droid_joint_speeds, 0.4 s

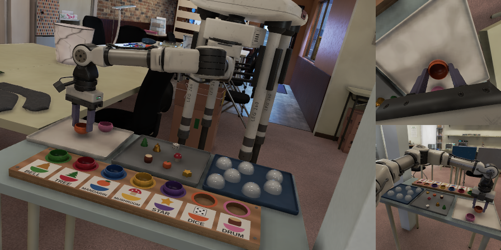R joints -20 99 97 98 -98 -82 -77, 701 -251 38, 0 0 -100, 0 -100 0, 48. Torso joints 512. Base. Camera 1405 417 411, -87 -38 -32, -45 88 17

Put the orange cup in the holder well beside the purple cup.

[-0.39, 0.11, -0.14, 0.14, -0.12, -0.10, 0.24, 0.57, -0.001, 0.000, 0.000, 0.000]
